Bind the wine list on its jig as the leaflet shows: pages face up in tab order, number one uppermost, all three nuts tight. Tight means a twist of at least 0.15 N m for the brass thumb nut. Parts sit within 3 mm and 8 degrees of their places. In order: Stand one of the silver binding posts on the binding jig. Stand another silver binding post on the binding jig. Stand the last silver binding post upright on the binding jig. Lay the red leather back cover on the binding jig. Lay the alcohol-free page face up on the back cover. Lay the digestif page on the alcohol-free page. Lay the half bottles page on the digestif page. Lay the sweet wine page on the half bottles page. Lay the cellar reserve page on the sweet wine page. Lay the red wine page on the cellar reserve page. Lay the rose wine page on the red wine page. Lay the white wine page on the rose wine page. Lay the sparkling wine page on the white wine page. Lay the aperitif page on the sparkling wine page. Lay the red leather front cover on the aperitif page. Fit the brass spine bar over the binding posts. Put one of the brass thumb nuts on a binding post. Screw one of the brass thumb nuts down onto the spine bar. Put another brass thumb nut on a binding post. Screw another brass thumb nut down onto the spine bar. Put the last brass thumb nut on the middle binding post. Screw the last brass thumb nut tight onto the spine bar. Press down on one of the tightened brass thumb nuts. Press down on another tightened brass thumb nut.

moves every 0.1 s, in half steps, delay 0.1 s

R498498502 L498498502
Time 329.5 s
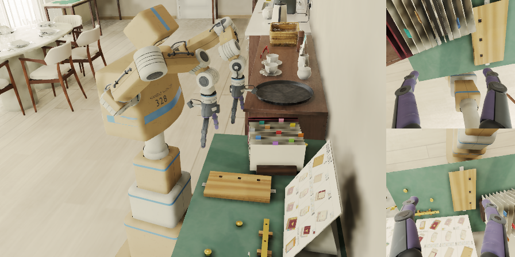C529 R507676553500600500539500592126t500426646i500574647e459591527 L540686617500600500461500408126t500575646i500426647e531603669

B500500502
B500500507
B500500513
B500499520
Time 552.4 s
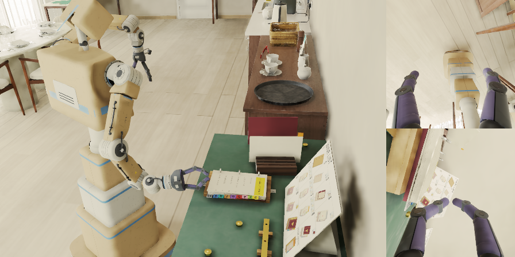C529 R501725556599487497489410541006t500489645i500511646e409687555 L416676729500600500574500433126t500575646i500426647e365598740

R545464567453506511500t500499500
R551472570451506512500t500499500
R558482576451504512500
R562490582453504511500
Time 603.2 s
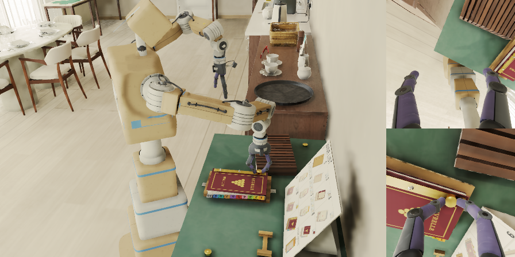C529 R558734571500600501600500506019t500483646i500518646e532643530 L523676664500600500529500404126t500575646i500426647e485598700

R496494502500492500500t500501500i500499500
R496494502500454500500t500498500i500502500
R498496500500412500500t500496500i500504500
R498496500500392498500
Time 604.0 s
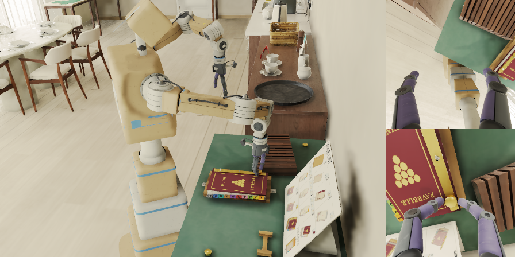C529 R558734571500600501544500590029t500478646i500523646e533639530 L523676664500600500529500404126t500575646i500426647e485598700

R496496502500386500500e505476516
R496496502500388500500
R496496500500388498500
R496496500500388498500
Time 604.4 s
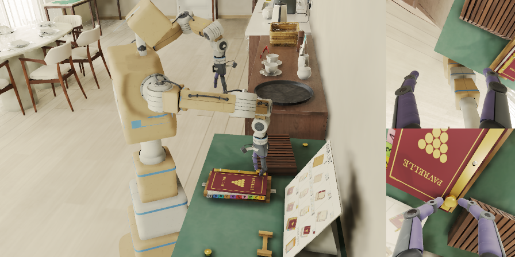C529 R558734571500600500463500593029t500477646i500523646e534635532 L523677664500600500529500404126t500575646i500426647e485598700

R498496500500386500500
R498496500500390500500
R496496500500388500500
R496496500500386498500
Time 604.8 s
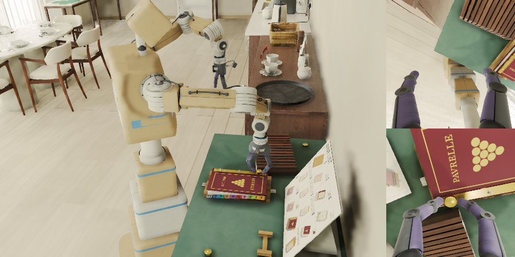C529 R558734571500600500406499535029t500477646i500523646e535631534 L523676664500600500529500404126t500575646i500426647e485598700

R496498502500388498500e501498508
R498496500500390500500
R498496498500388500500e502506504
R498496500500386500500
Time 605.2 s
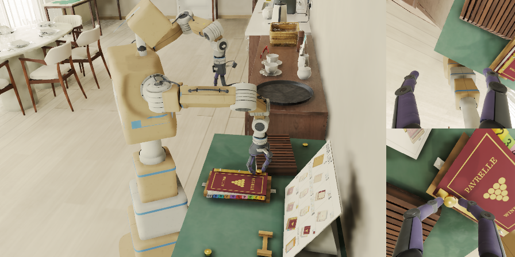C529 R558733571500600500411500455029t500477646i500523646e535629535 L523676664500600500529500404126t500575646i500426647e485598700

R496498500500388500500e500504506
R498496502500388498500
R496498500500386498500e500506502
R498496500500388500500e498506502
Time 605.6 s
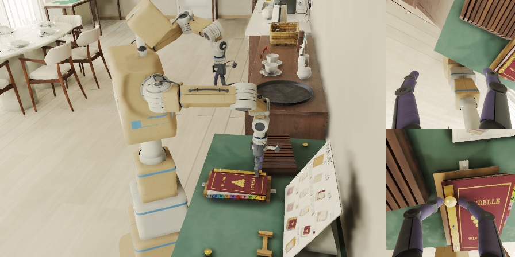C529 R559733571500600500475500403029t500477646i500523646e535629535 L523677664500600500529500404126t500575646i500426647e485598700

R498498500500390500500e500506504
R498496500502388500500
R496496500500394500500
R496496502500432500500
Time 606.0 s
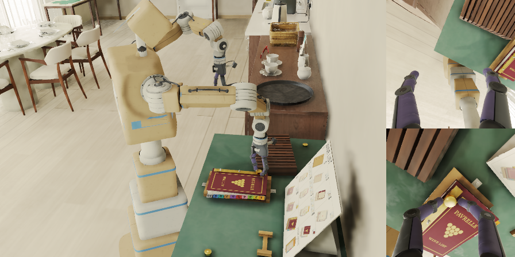C529 R559734571500600500553500415029t500477646i500523646e535629535 L523677664500600500529500404126t500575646i500426647e484598700

R496496502500474500500
R498496500
hold
hold
hold
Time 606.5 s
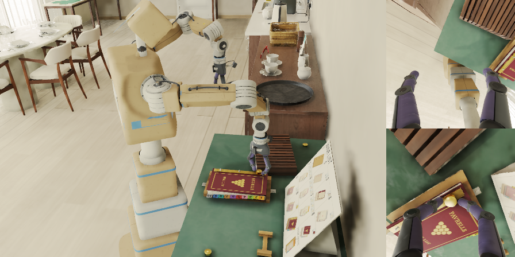C529 R559733571500600500569500428029t500477646i500523646e535627536 L523676664500600500529500404126t500575646i500426647e484598700

R496500500t500505500i500496500
hold
R498500500t500505500i500496500
Rt500501500i500496500
Rt500504498i500495498
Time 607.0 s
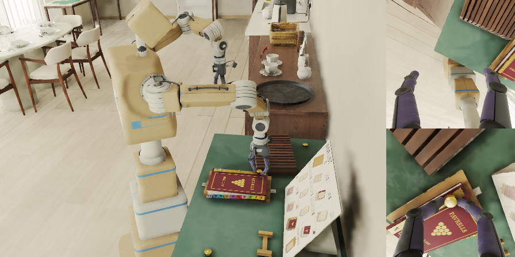C529 R558734571500600500569500428022t500481646i500519647e535627536 L523676664500600500529500404126t500575646i500426647e484598700

Rt500514494i500481492
Rt500523489i500469484
Rt500526488i500466482
Rt500525488
hold
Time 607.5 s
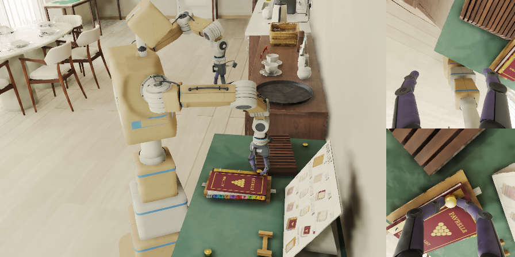C529 R558734571500600500569500427018t500483645i500517645e535627536 L523677664500600500529500404126t500575646i500426647e484598700

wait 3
R496496500500508500500
R496496500500546500500
R498496500500588500500
R498496500500608500500
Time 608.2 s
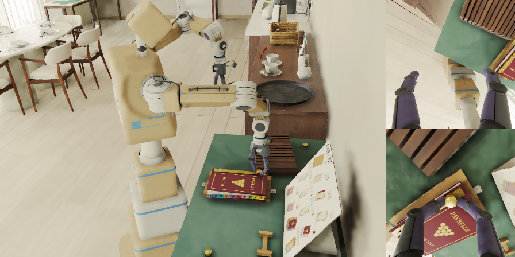C529 R558734571500600500558501419017t500483645i500517645e535628536 L523676664500600500529500404126t500575646i500426647e484598700

R498496500500612500500
R496496500500612500500
R496496500498612500500
R496496500498614500500
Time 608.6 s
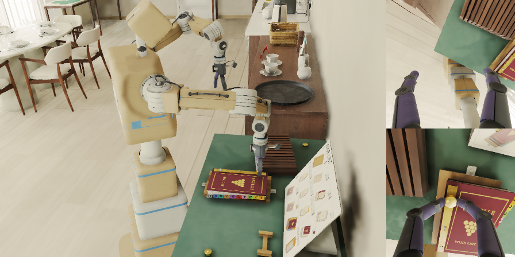C529 R558734571500600501482501402017t500483645i500517645e534633533 L523676664500600500529500404126t500575646i500426647e484598700

R498496500500614500500
R498496500500612500500
R496496500500614500500
R496496500498614500500
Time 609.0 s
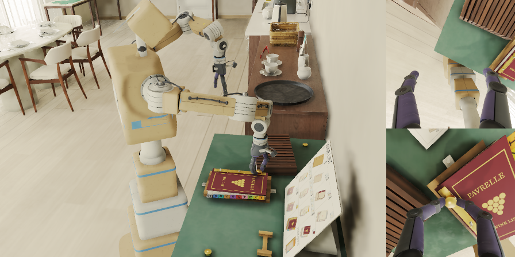C529 R559734571500600501415500448017t500483645i500517645e534638531 L523676664500600500529500404126t500575646i500426647e484598700

R496496500500612500500
R496496500500614500500
R496496500500612502500
R496496500500612502500e501502510
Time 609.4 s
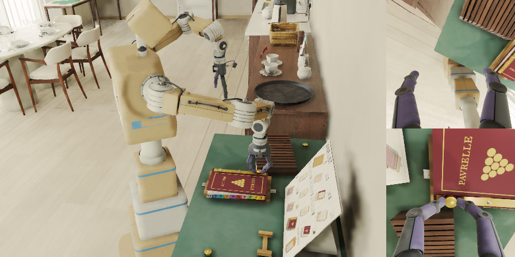C529 R559734571500600500404500529017t500483645i500517645e533642530 L523677664500600500529500404126t500575646i500426647e484598700

R496494500500612500500
R496496502500612500500e503496508
R496496502500614500500
R496494500500612500500e503498508
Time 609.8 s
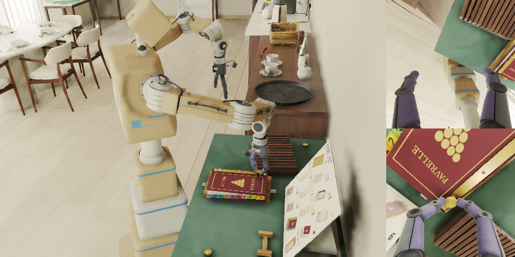C529 R559734571500600501457499590017t500483645i500517645e533643530 L523677664500600500529500404126t500575646i500426647e485598700

R496494500500612500500
R496496502500612500500e503500510
R496496502500614500500e503498508
R496494502500614500500e503496508
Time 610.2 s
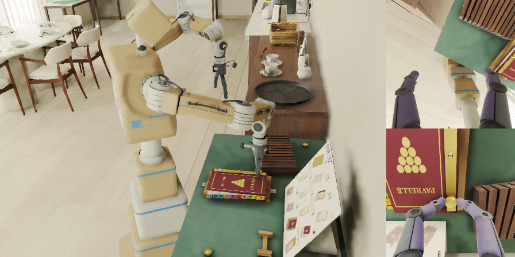C529 R558734571500600500536500593017t500483645i500517646e532643530 L523677664500600500529500404126t500575646i500426647e485598700

R498494500500612500500
R498494502500612500500e500500506
R496494500500606500500
R496494502500568500500
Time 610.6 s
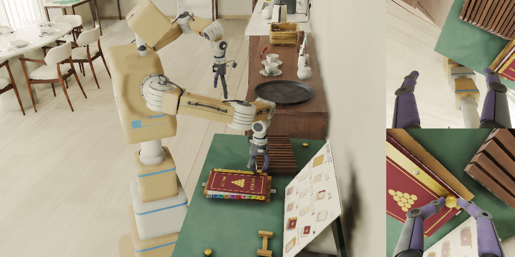C529 R558734571500600500593500536017t500483645i500517646e532643530 L523676664500600500529500404126t500575646i500426647e485598700

hold
R498494500500504500500
hold
Rt500518492i500473487
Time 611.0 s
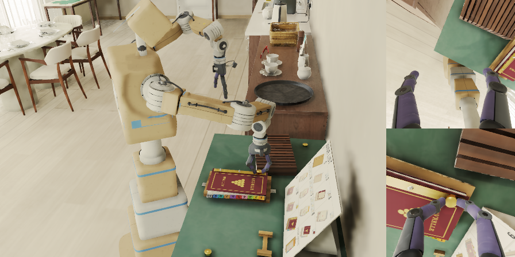C529 R558734571500600500600500506017t500483645i500517646e532644530 L523676664500600500529500404126t500575646i500426647e485598700

Rt500506498i500490497
Rt500499500i500501500
Rt500497500i500503500
Ri500503500
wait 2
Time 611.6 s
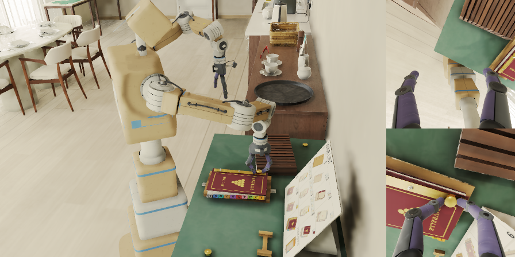C529 R559734571500600500600500506024t500480646i500521646e532644530 L523676664500600500529500404126t500575646i500426647e485598700

hold
R496496502500492500500
R496496502500454500500
R496496500500412498500e504482506
R496498500500394498500
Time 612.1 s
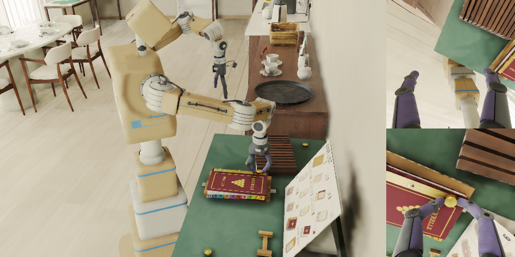C529 R559734571500600500598500520025t500480646i500521646e532643530 L523677664500600500529500404126t500575646i500426647e485598700

R498496500500388500500t500499500
R496496500500388500500t500498500i500501500
R498496500500388500500i500502500e505480512
R498496500500386500500t500498500
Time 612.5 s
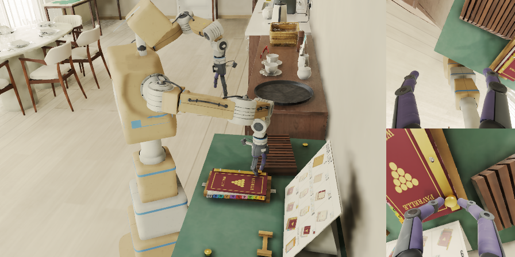C529 R558734571500600500553500585026t500479645i500521646e533639530 L523677664500600500529500404126t500575646i500426647e485598700

R496496502500388500500
R496496500500388500500
R496496500500386500500e503478514
R498498500500388498500
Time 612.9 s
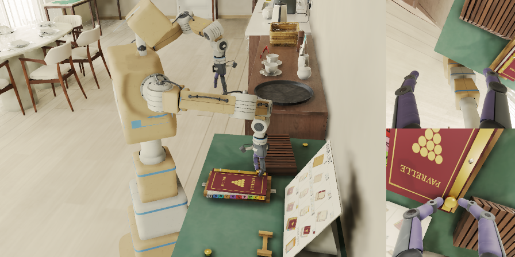C529 R558734571500600500473500596029t500477646i500523646e534635532 L523677664500600500529500404126t500575646i500426647e485598700

R498496502500386498500
R496496500500388500500
R496496500500388500500
R498496500500388498500
